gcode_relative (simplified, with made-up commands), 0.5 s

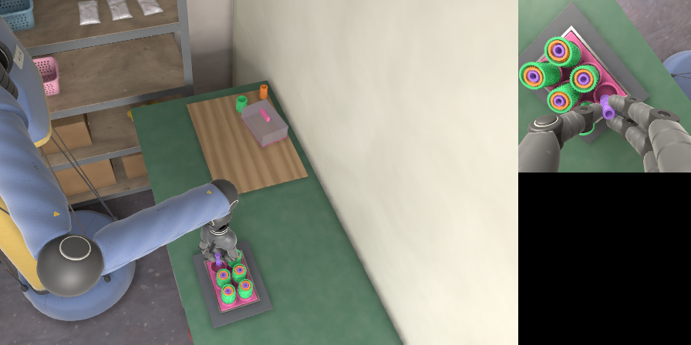R 546 -630 971, -1 0 -100, -67 74 0, 4, tips 0 -13 176, 15 14 178, -15 14 178. Camera 334 -1280 2363, 26 53 -81, 92 -38 5

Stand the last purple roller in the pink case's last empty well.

G91 G1 X-1.6 Y-0.6 Z-1.5 A0.0 B0.0 C0.0 S0.0
